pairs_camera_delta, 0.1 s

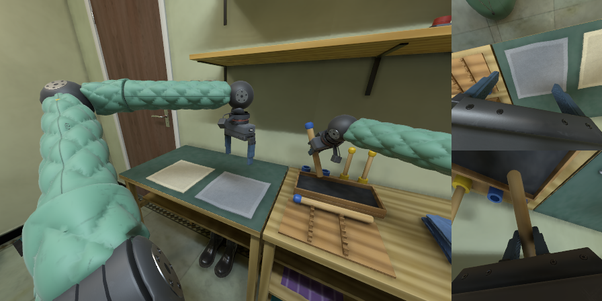R 401 6 744, 4 39 92, -97 23 -6, 25. L 46 19 601, 0 93 37, -60 -29 75, 110. Base. Camera 453, 0 -93 -37

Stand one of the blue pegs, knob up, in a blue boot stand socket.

R: position x=+4 y=-23 z=+22 rotation rx=+7.9 ry=+3.2 rz=+5.5 grip=-24 | L: position x=+0 y=+0 z=+0 | base forward=+0 left=+0 turn_left=+0.0
